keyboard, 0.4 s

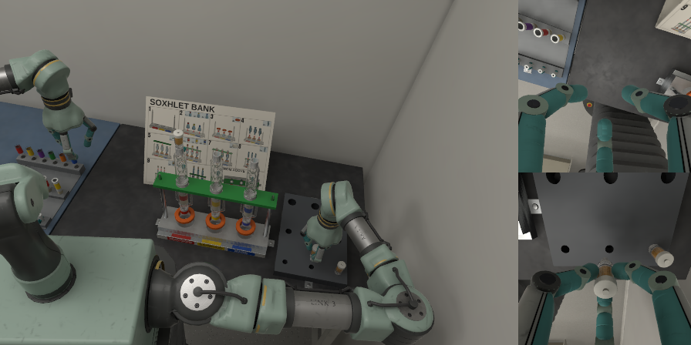R 248 885 522, 0 100 1, 78 1 -63, 18, tips 0 -16 147, 15 9 147, -15 9 147. L -426 738 714, 0 100 0, 76 0 66, 44, tips 0 30 147, 26 -15 147, -26 -15 147. Base. Camera 1008, 8 74 67, 99 -10 0

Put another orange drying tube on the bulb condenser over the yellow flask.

R> a46 r84 w14 x15
